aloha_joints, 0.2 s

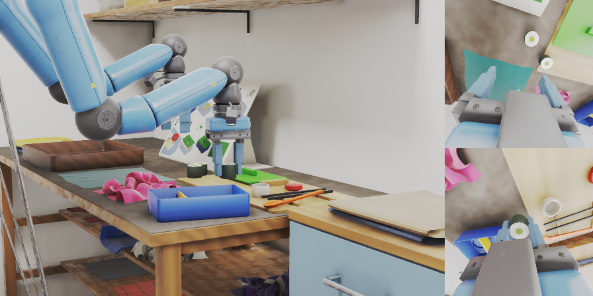R joints 5 12 100 0 -112 -77, 501 -249 78, 1 0 -100, 95 -31 1, 38. L joints -7 30 85 0 -115 7, 593 150 140, 0 0 -100, 0 -100 0, 94. Torso joints 677. Base. Camera -428 -1612 344, 55 82 -13, 83 -56 -1
[-0.128, 0.522, 1.479, 0.000, -2.001, 0.128, 1.00, 0.080, 0.213, 1.752, 0.001, -1.958, -1.339, 0.40, 0.677, 0.000, 0.000, 0.000]

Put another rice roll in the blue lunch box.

[-0.128, 0.522, 1.479, 0.000, -2.001, 0.128, 1.00, 0.129, 0.162, 1.818, -0.002, -1.968, -1.389, 0.39, 0.677, 0.000, 0.000, 0.000]
